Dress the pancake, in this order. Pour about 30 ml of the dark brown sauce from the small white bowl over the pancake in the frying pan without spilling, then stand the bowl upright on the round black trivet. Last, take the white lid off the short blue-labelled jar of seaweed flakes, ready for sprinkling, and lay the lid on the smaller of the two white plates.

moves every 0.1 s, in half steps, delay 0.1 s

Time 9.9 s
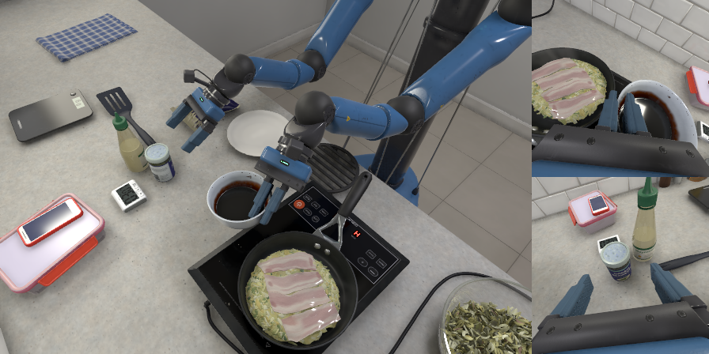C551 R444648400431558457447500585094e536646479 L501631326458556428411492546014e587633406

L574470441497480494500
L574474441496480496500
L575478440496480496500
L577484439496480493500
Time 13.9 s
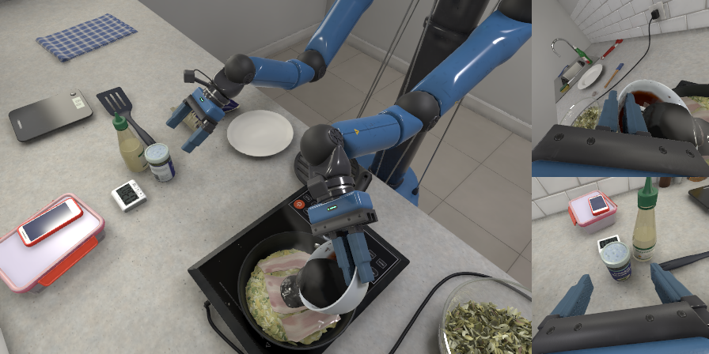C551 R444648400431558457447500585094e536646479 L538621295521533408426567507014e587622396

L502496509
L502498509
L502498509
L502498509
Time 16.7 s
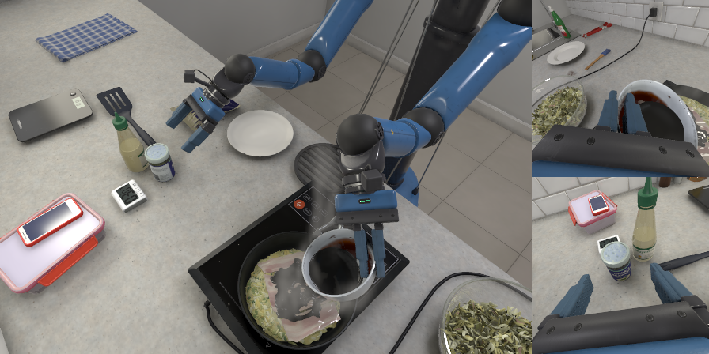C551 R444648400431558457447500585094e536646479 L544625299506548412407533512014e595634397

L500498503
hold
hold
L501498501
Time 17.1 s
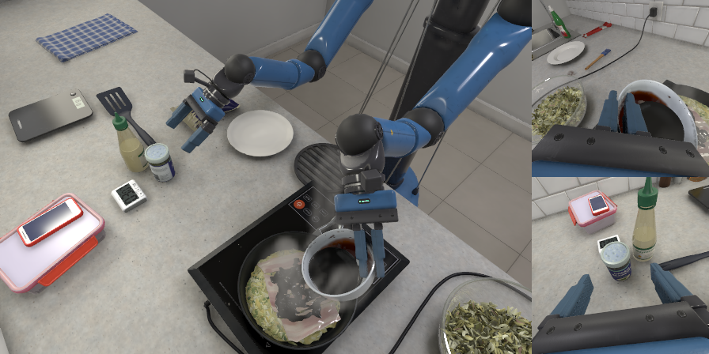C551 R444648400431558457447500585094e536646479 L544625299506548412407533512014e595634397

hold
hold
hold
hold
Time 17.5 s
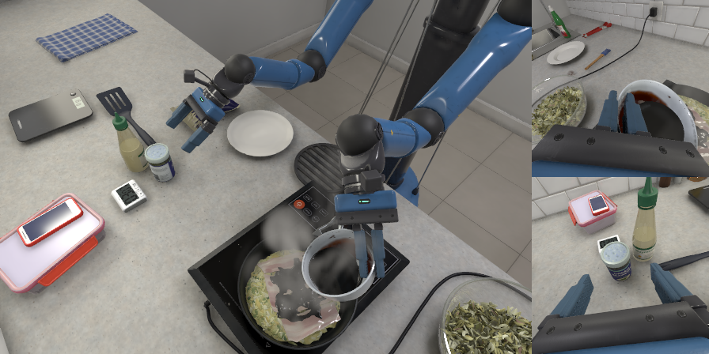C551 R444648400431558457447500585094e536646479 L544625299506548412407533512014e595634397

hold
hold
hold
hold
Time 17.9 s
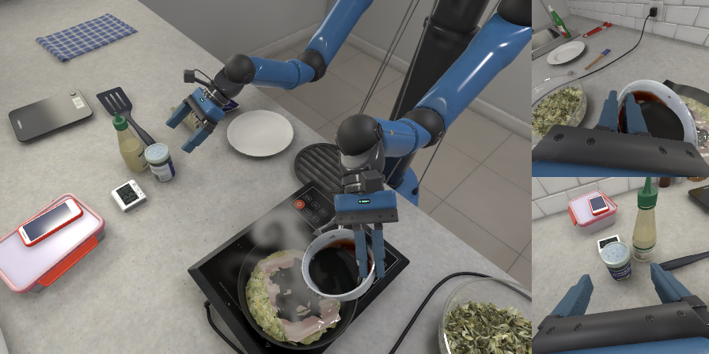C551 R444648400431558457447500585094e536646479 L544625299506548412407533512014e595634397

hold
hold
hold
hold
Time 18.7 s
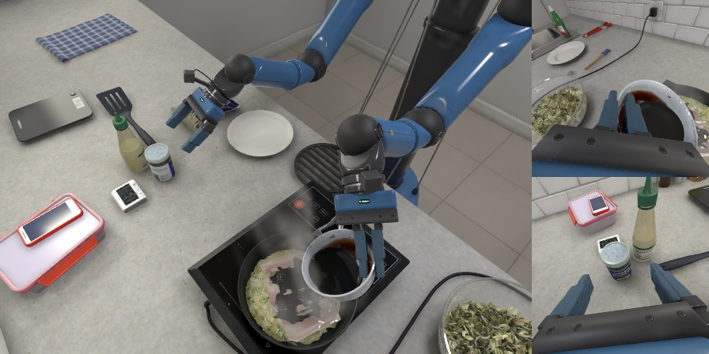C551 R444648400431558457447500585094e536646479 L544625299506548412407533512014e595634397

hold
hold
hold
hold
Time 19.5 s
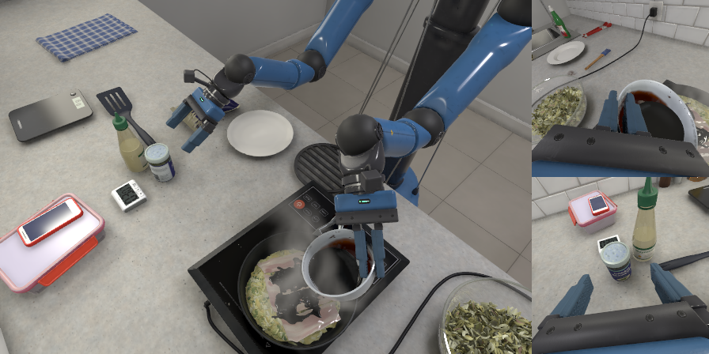C551 R444648400431558457447500585094e536646479 L544625299506548412407533512014e595634397

hold
hold
hold
hold
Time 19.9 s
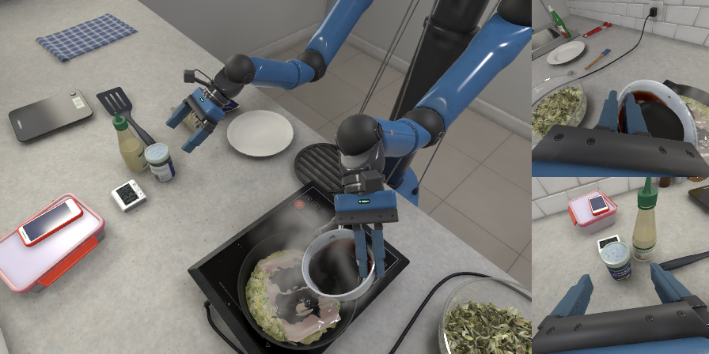C551 R444648400431558457447500585094e536646479 L544625299506548412407533512014e595634397

hold
hold
hold
hold
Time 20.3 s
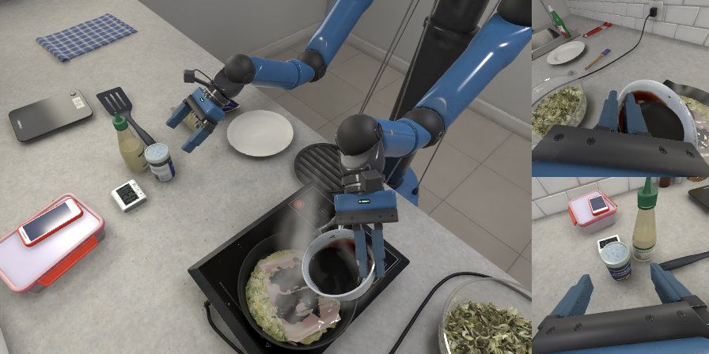C551 R444648400431558457447500585094e536646479 L544625299506548412407533512014e595634397

hold
hold
hold
hold
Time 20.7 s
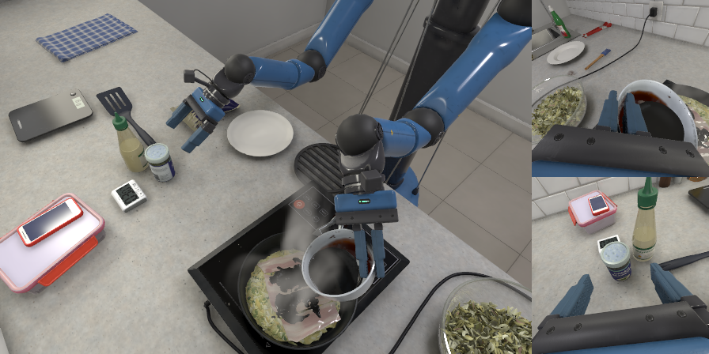C551 R444648400431558457447500585094e536646479 L544625299506548412407533512014e595634397

hold
hold
hold
hold
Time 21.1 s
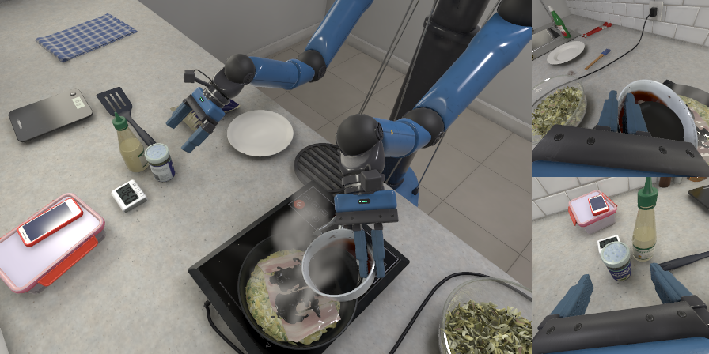C551 R444648400431558457447500585094e536646479 L544625299506548412407533512014e595634397

hold
hold
hold
hold
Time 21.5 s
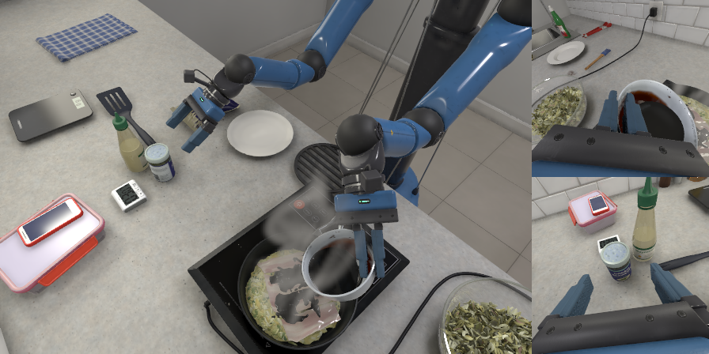C551 R444648400431558457447500585094e536646479 L544625299506548412407533512014e595634397

hold
hold
hold
hold
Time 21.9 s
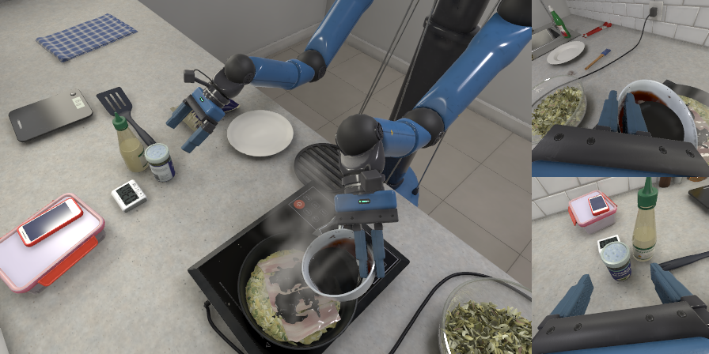C551 R444648400431558457447500585094e536646479 L544625299506548412407533512014e595634397

hold
hold
hold
hold
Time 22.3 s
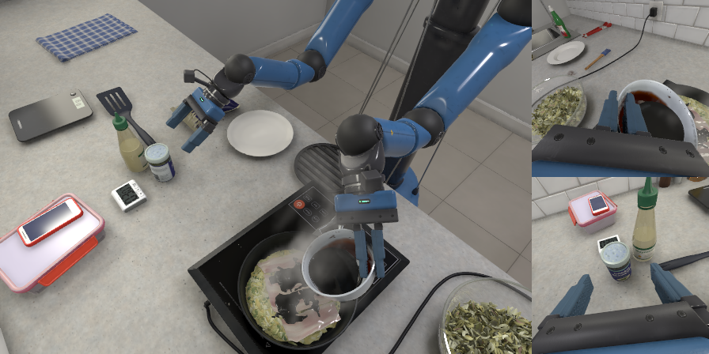C551 R444648400431558457447500585094e536646479 L544625299506548412407533512014e595634397

hold
hold
hold
L501496504500500503500
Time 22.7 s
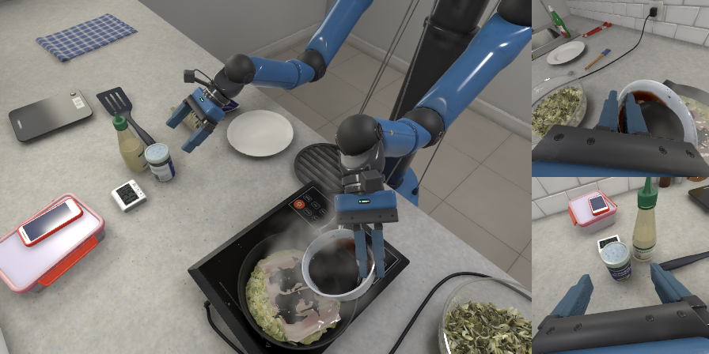C551 R444648400431558457447500585094e536646479 L544625299506548412407533512014e595634397

L502496509501500507500
L504496513504500513500
L505496517505500517500
L506492524507502523500
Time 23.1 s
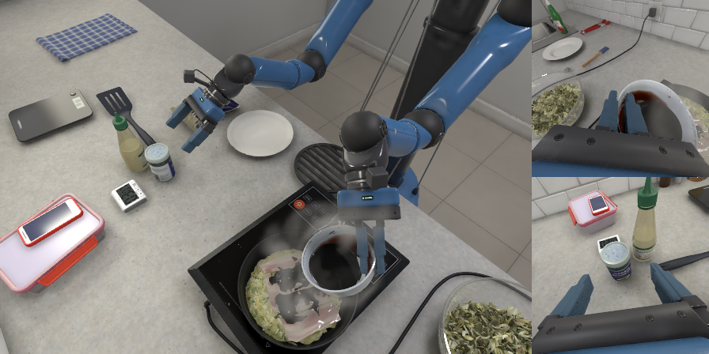C551 R444648400431558457447500585094e536646479 L545625302501550414404525513014e596636397

L505488536507504526500
L503480548507506523500
L500478559506512519500
L496476573505518514500
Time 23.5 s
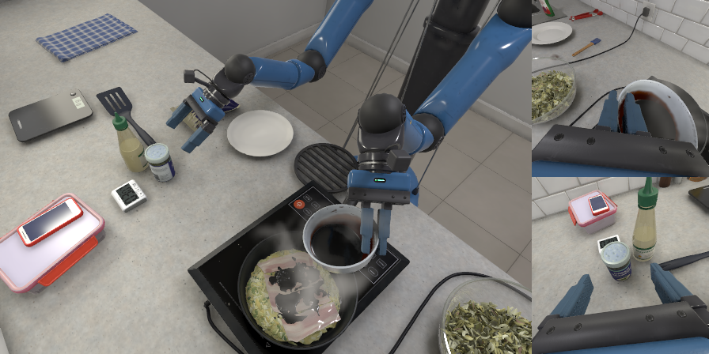C551 R444648400431558457447500585094e536646479 L545622312487554417402507520014e599642400

L494478586507522510500
L493488593505524509500
L494500597504526507500
L495512599505528506500
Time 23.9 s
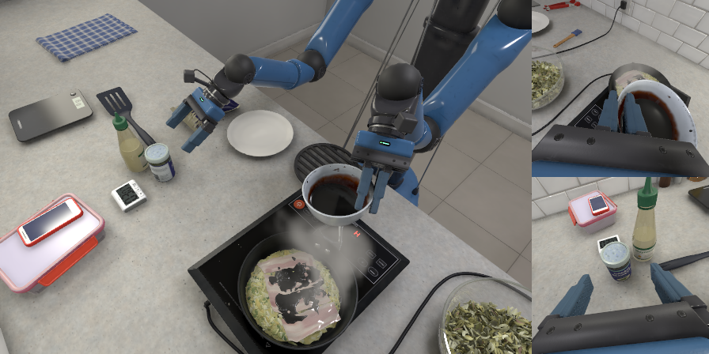C551 R444648400431558457447500585094e536646479 L544619332469556423407500538014e602649407

L496520600505528506500
L499528598505526506500
L501534596505526506500
L501540594504528507500
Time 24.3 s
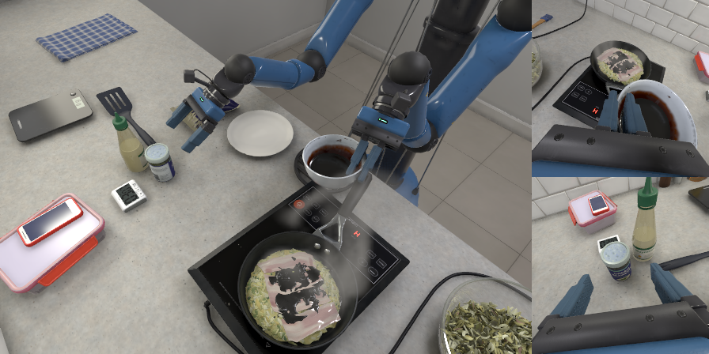C551 R444648400431558457447500585094e536646479 L544625353451557434417494556014e609659417

L506546589504526507500
L506554584505524506500
L506562578505522506500
L506568570504520504500
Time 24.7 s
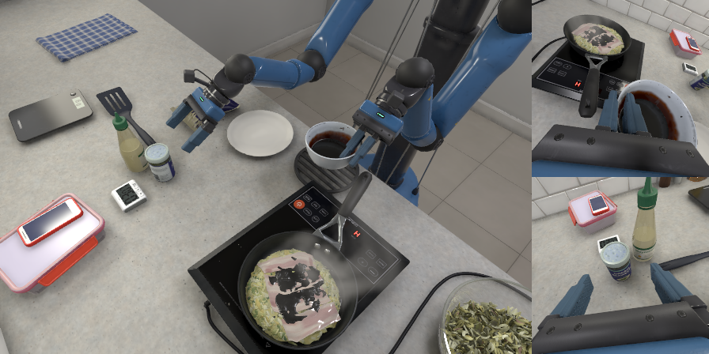C551 R444648400431558457447500585094e536646479 L545637372437556446430489570014e622669428

L507568558503518503500
L505564541503514503500
L503560530503508503500
L502550517501504501500
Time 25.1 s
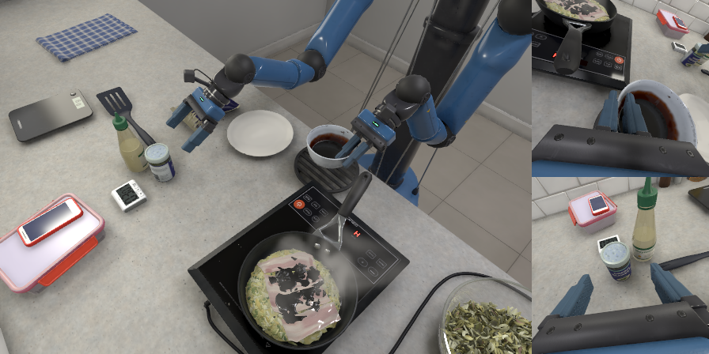C551 R444648400431558457447500585094e536646479 L546652382431555453437486577014e637675438

L501538507501502501500
L503524503
L501516501
L500508500
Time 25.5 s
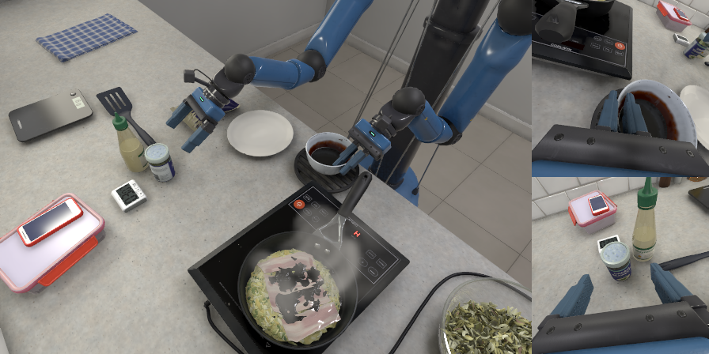C551 R444648400431558457447500585094e536646479 L546659382430555454438486577014e642676440

L501504501
hold
hold
hold
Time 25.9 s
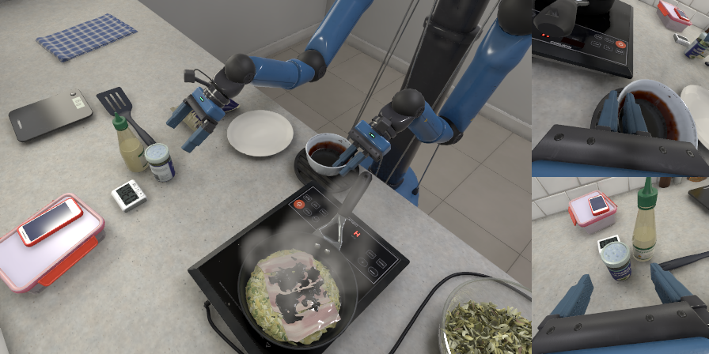C551 R444648400431558457447500585094e536646479 L547659382430555454438485577014e642676441

hold
hold
hold
hold
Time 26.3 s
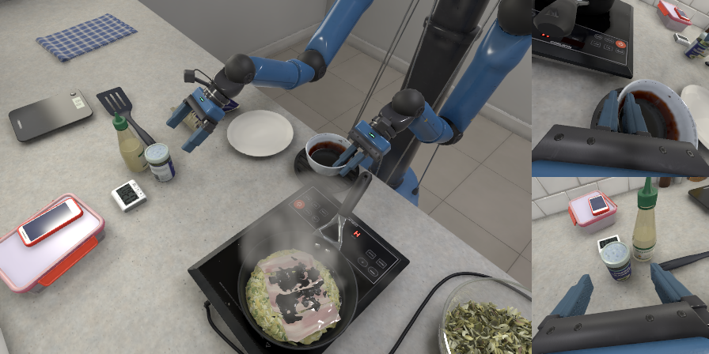C551 R444648400431558457447500585094e536646479 L547659382430555454438485577014e642676441

hold
hold
hold
hold
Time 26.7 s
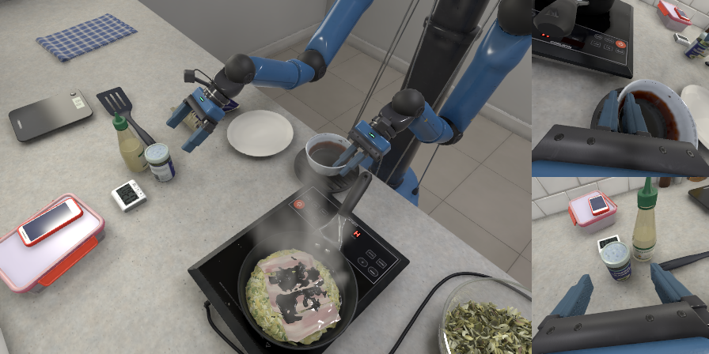C551 R444648400431558457447500585094e536646479 L547659382430555454438485577014e642676441

hold
L500498500500500500500
hold
hold
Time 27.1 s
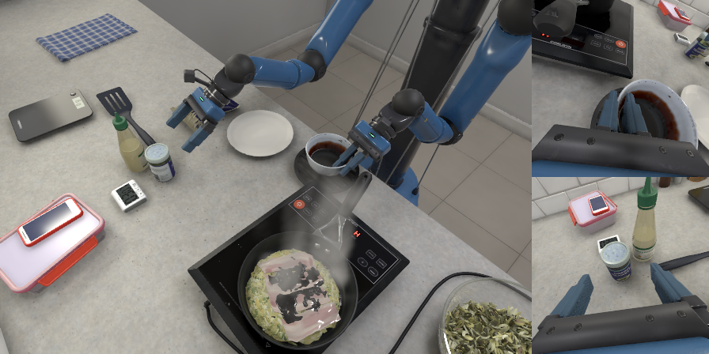C551 R444648400431558457447500585094e536646479 L547659382430555454438485577014e642676440

hold
hold
L500500500500500500526
hold
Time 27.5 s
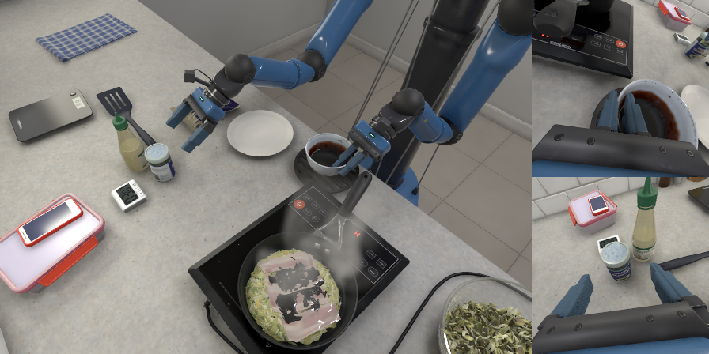C551 R444648400431558457447500585094e536646479 L547659382430555454438486577014e642676441

hold
hold
hold
hold
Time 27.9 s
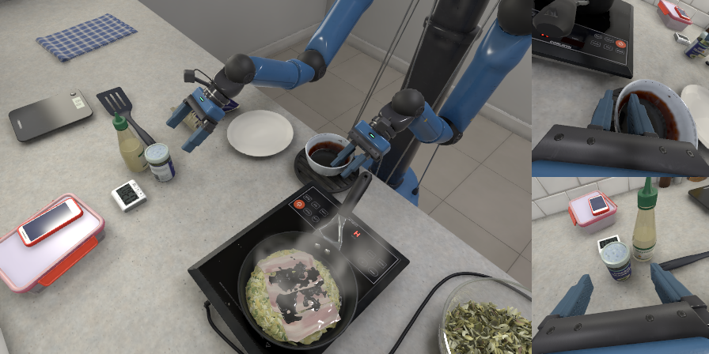C551 R444648400431558457447500585094e536646479 L546659382431556454438485577040e642676440

hold
L501498501
hold
hold
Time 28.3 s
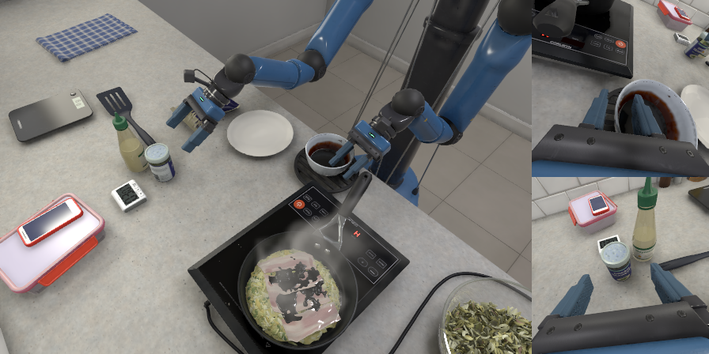C551 R444648400431558457447500585094e536646479 L547659383430555454438485577040e642676441

L500500500
hold
hold
R503510497 L503492503
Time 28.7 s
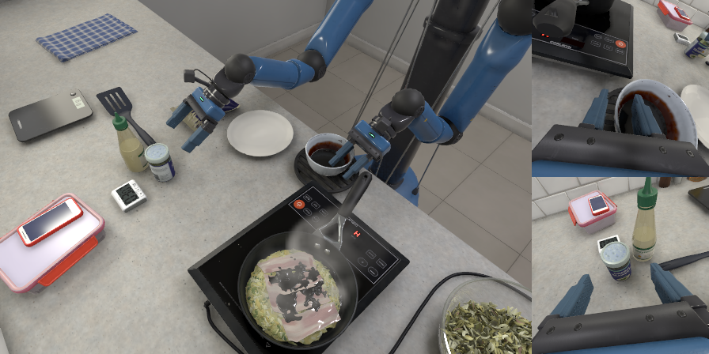C551 R444648400431558457447500585094e536646479 L547659382430555454438485577040e642676441

R503522494499500501500 L507482505
R505536490 L510466508
R505542487498502504500 L508452509506498503500
R503536489 L497448508521490508500
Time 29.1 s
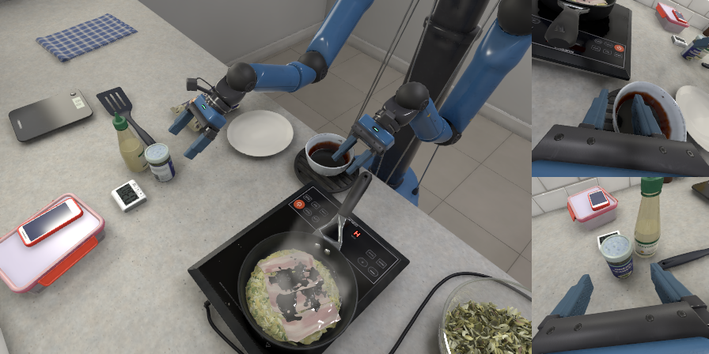C551 R445656398429556457448500585094e538648480 L548652384430555455438484576040e639675439

R503526492 L484450506538480515504
R502514496 L462460502557470524500
L443470500571462530506
L436478498581456532500
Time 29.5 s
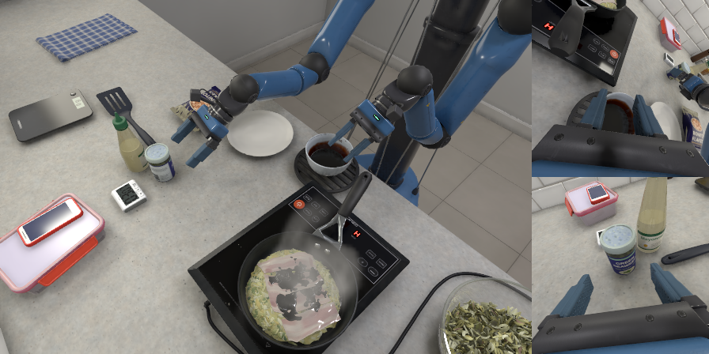C551 R445659397429556457448500585094e539648480 L540643385429560463430446547046e625671431

L436484498586452530503
L439488498586450527500
L441490500587448524503
L442492501587448518500
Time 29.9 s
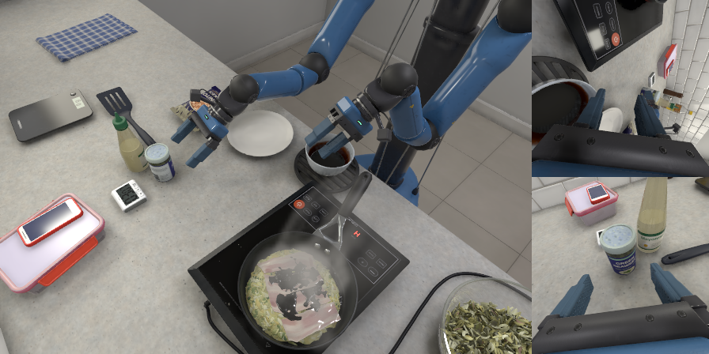C551 R445659397429556457448500585094e539648480 L526641384428565478439425475052e613664423

L445494502587446516500
L448496502587444513500
L448496502587444510505
L450496502586444508500
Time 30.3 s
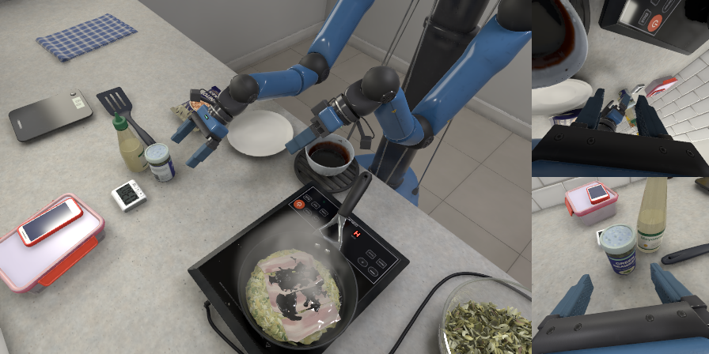C551 R445659397429556457448500585094e539648480 L514640385428569493470460414057e604657418

L455494503586444503503
L457492504586444500500
L457492504587442497500
L460492504587442492500
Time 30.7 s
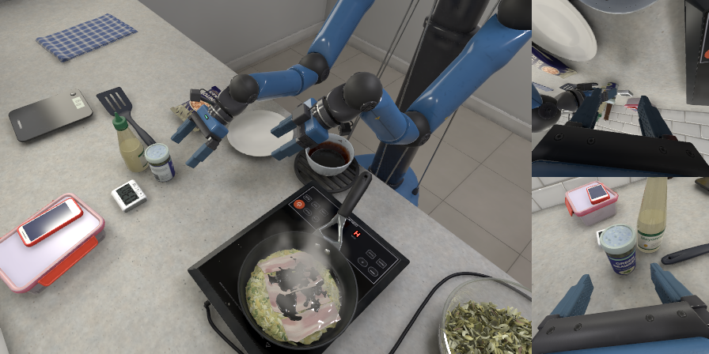C551 R445659397429556457448500585094e539648480 L504639386428569507513524404060e598650413

L463490504587444489505
L464488505586444487500
L464488505584444483500
L467490505585444480500
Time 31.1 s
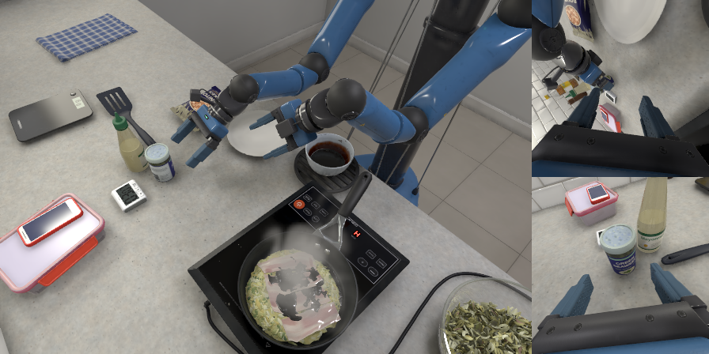C551 R445659397429556457448500585094e539648480 L495636387430567522552570451065e593642409

L470492506585444477505
L471494504583446473500
L473494506582446471503
L476498506582446469500
